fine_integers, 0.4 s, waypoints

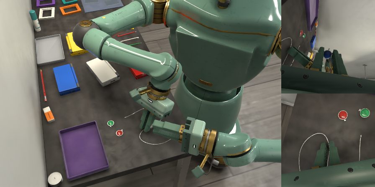R 566 -87 795, 39 -10 -92, -26 -97 -1, 8. L 617 -24 897, 12 -99 -4, 10 -3 99, 21. Camera 1016 137 1515, -59 -31 -75, -46 89 -1
56563,-8712,79501,30026,-3955,6296,768,61742,-2383,89700,16027,1725,216,2101

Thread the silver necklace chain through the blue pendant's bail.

56549,-8716,79730,30022,-3962,6249,469,61747,-2390,89704,16029,1727,213,1793
